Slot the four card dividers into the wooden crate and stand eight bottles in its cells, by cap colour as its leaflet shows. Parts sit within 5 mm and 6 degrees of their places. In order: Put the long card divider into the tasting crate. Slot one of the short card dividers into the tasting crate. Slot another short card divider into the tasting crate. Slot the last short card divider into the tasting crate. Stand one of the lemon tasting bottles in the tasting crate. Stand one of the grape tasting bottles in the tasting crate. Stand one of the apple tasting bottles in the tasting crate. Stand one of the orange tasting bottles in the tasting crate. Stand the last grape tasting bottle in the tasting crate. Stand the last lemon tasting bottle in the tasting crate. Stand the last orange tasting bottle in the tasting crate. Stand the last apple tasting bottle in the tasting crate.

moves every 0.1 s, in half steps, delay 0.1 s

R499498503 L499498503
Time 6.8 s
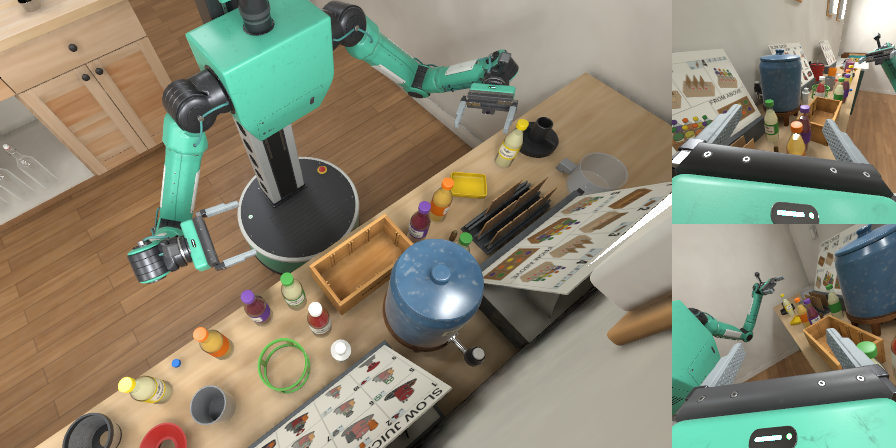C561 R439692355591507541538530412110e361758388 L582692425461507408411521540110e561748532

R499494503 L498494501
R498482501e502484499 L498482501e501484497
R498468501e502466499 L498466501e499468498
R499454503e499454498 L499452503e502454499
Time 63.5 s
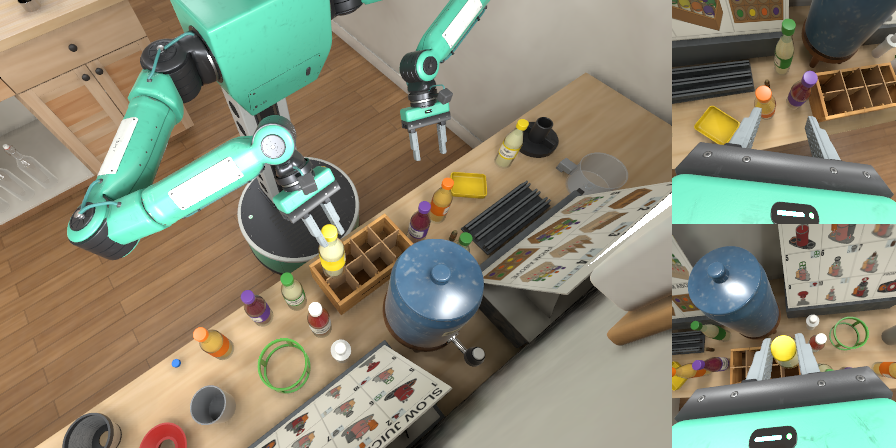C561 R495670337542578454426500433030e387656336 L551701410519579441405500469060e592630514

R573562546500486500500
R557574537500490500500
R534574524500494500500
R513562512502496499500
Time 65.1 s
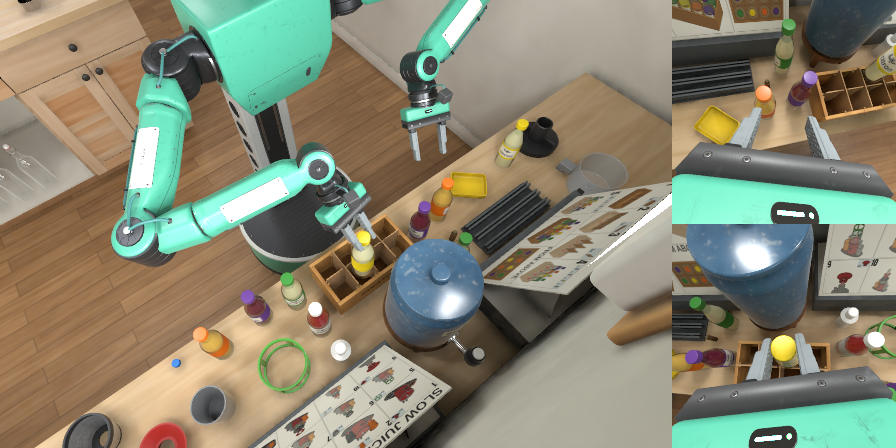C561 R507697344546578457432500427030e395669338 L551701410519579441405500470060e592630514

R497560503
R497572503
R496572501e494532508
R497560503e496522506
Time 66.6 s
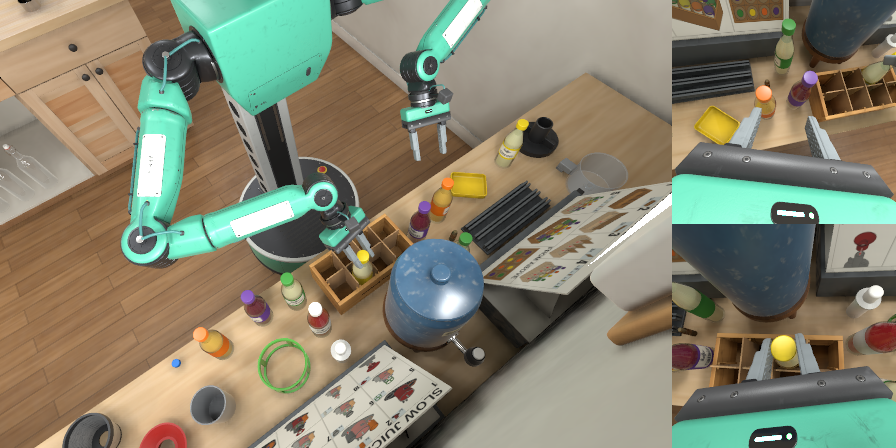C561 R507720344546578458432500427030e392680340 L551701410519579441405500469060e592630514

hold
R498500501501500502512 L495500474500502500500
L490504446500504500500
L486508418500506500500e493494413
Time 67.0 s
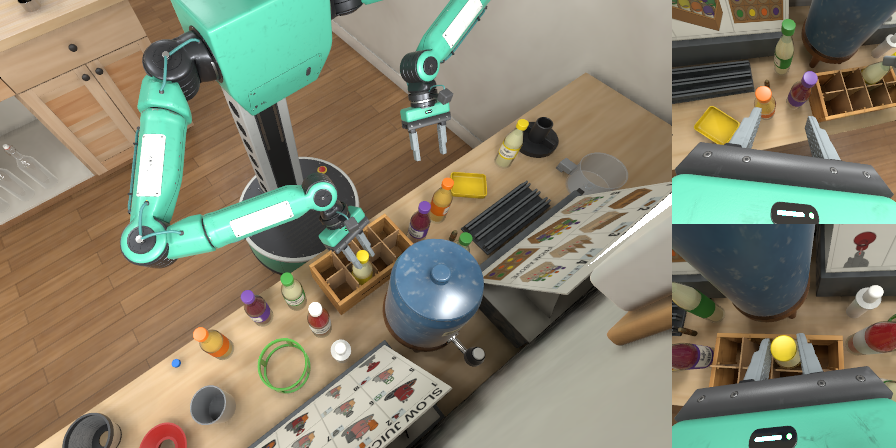C561 R507720345546578458432500427042e392680341 L550701407518579441404500470060e591630509

R498496501 L484512406500506500500e487494403
R498474501 L483520402500506500500e484502400
R494450500 L484528410500506500500e483514409
R473432495500502500500 L488538434498506501500e486524431
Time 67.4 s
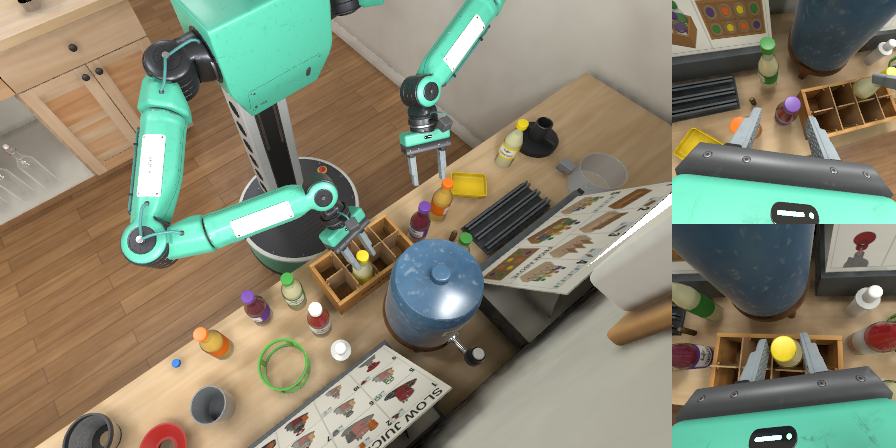C561 R507717344545579458432500427042e393677340 L548705387516579441403500474060e588630489

R445432489500504500506 L491542463
R419450481500506500500 L495528487
R401478477501508502515
R393502474501510502500
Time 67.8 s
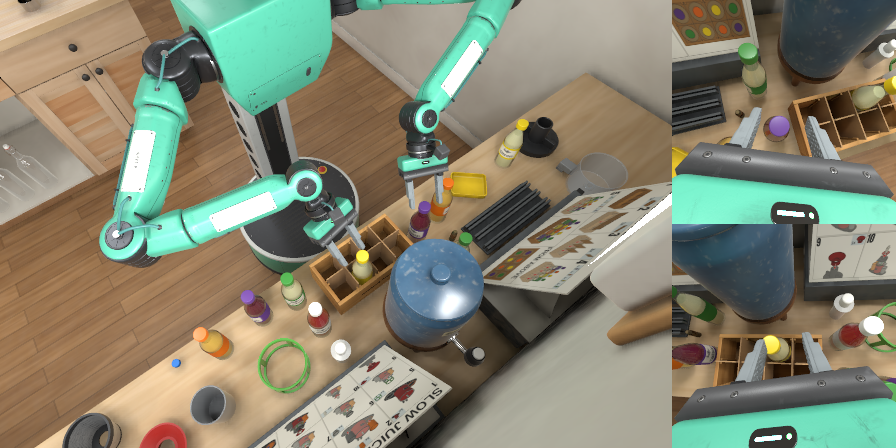C561 R494706341544579457430500429058e378671340 L547712380514579440403500476060e588635483

R393514472503508501500
R395522471503508501500e390478530
R398524474503508501500
R414520479501508502500
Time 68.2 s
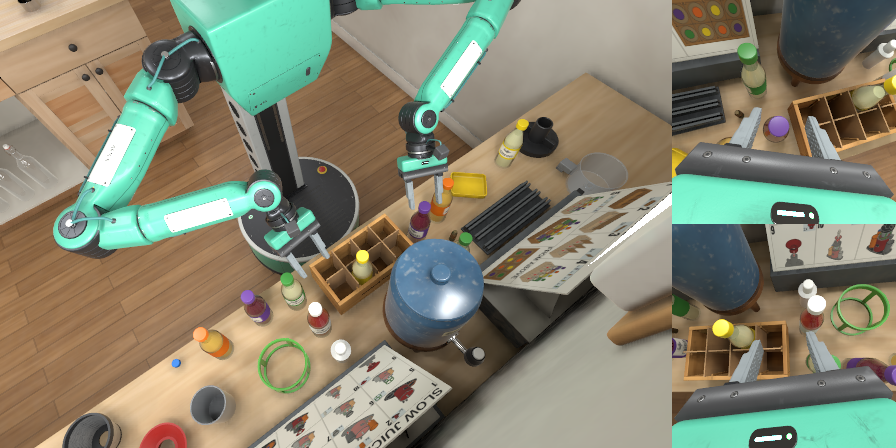C561 R472709335541580455425500433059e355667346 L547712380514579440403500476060e588635483

R435514484501506502500
R465508491
R487502498 L501500502
hold
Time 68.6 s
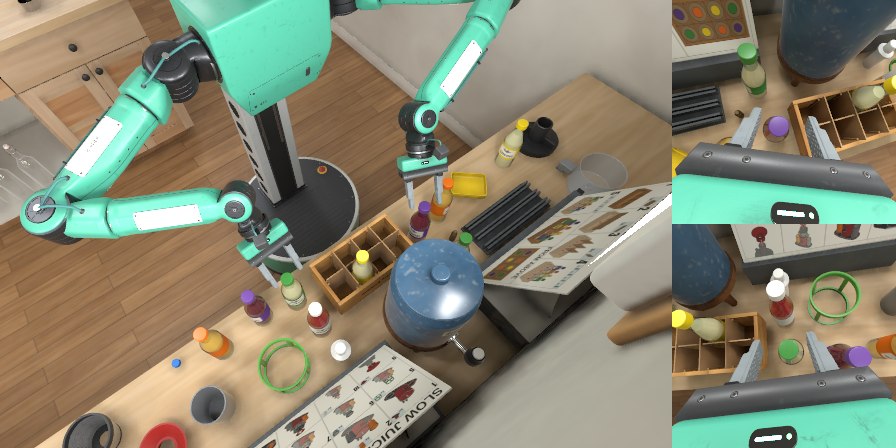C561 R461712332539580454423500436059e347665350 L547712380514579440403500476060e588635483

hold
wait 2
R501498504 L499498503
hold
R501498504
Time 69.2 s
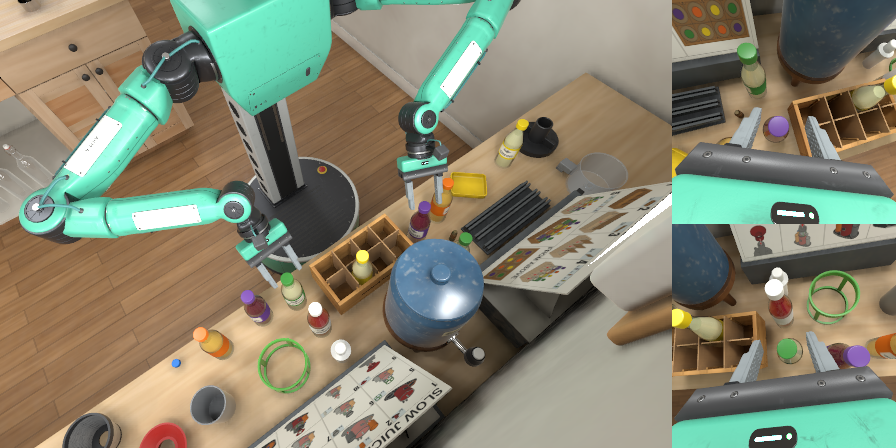C561 R461712332538580454423500436059e347666350 L547712380514579440403500476060e588635483

L499498503
hold
hold
L504518505500500500495
L506536506500500500486
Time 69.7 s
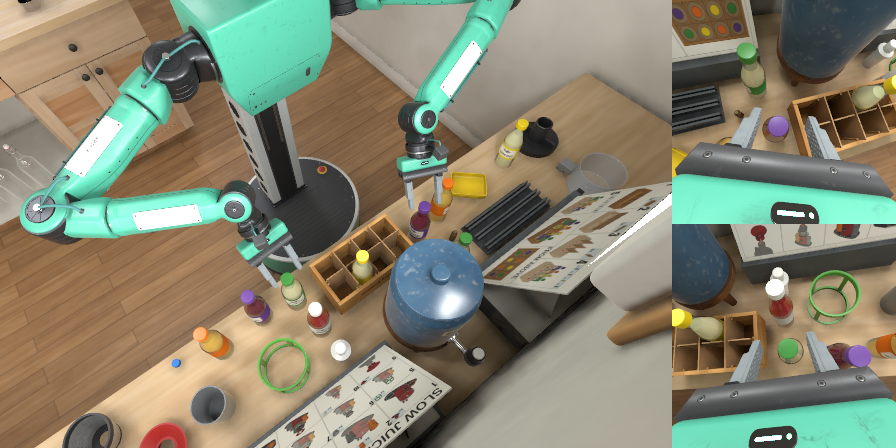C561 R461712332538580454423500436059e347666350 L547713380514579440403500476055e588636483

L506544506e502530495
L503538503e498522488
L499524503
hold
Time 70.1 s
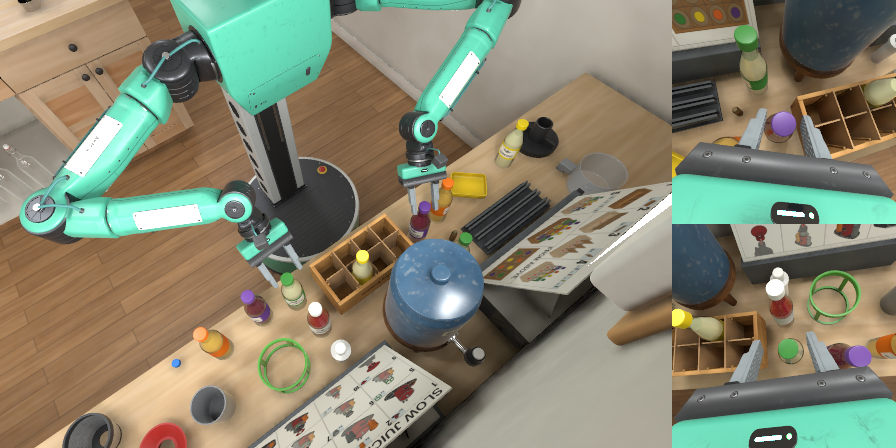C561 R461712332538580454423500436059e347665350 L548721380514579440403500476046e588640482

hold
L501498504500500500460
L501498502500500500460
L501498502500500500469
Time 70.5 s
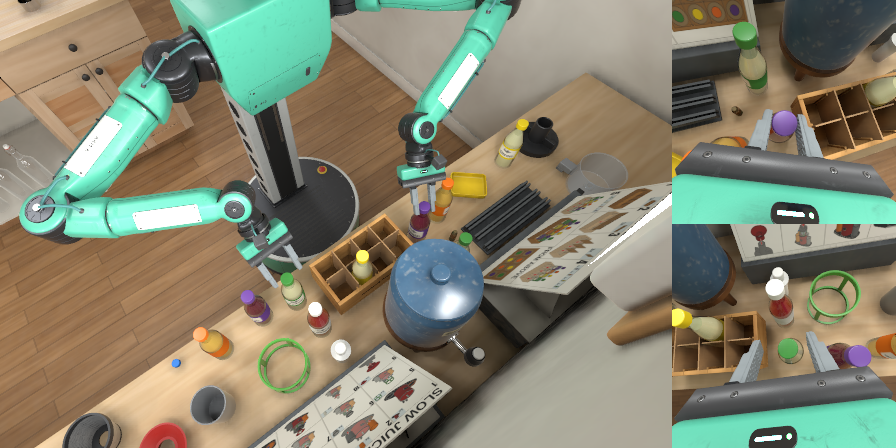C561 R461712332538580454423500436059e347665350 L548721380514579440403500476030e588640482

hold
L499496503
L499482503
L501460502
L501430502e498458511
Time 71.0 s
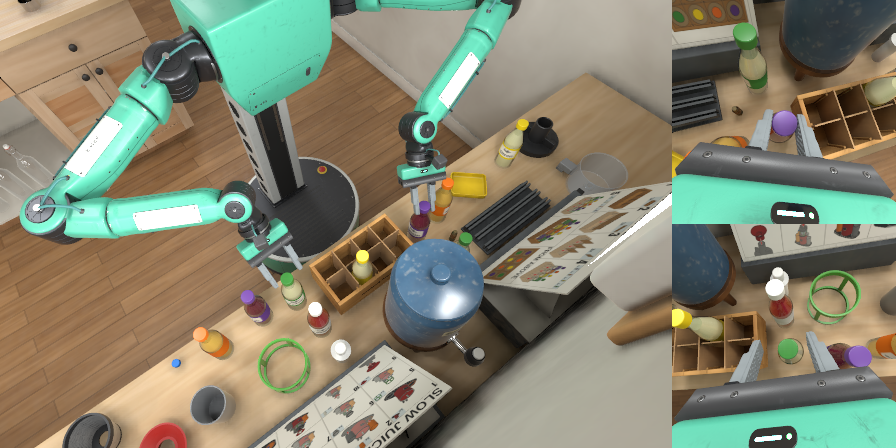C561 R461712332538580454423500436059e347665350 L548718380514579441403500476030e588638483

L499410503e497448516
R499496503 L497398499497500499500e491440511
L494398494497498499500e490442508
L478408478499494498500e480448479
